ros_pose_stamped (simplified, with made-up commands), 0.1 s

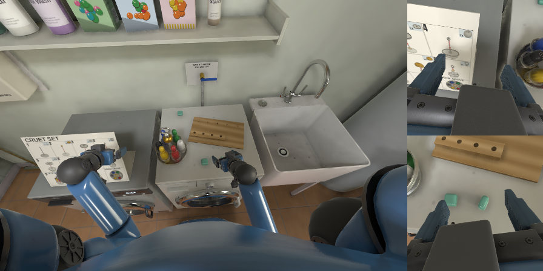R 434 -134 130, 69 16 -71, 23 -97 0, 94. L 447 361 239, 69 7 -72, 0 -99 -10, 94. Base. Camera 101 -6 813, 56 -5 -83, -8 -100 0
right_pose: {position: {x: 0.4340, y: -0.1341, z: 0.1295}, orientation: {x: -0.918, y: -0.104, z: -0.381, w: 0.045}}
right_gripper: {position: 0.0939}
left_pose: {position: {x: 0.4475, y: 0.3606, z: 0.2386}, orientation: {x: -0.927, y: 0.020, z: -0.371, w: 0.047}}
left_gripper: {position: 0.0940}
base: {forward: 0.0000, left: 0.0000, turn_left: 0.000}

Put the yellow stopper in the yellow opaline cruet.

finished: true
